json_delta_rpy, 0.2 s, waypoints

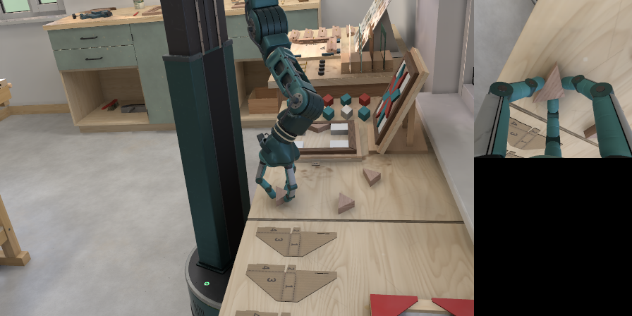R 312 -276 23, 0 0 -100, 87 49 0, 29, tips 0 -23 152, 20 11 152, -19 11 152. Base. Camera 845 -1175 635, -54 73 -43, 83 55 -11

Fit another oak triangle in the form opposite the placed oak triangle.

{"arm": {"position": {"x": 0.0, "y": -0.1, "z": 15.9}, "rotation": {"roll": 0.0, "pitch": -0.1, "yaw": 0.0}, "grip": 0.09, "thumb": {"thumb_x": 0.0, "thumb_y": 5.7, "thumb_z": -1.6}, "index": {"index_x": -6.6, "index_y": -3.8, "index_z": -2.7}, "middle": {"middle_x": 6.0, "middle_y": -3.4, "middle_z": -2.5}}}
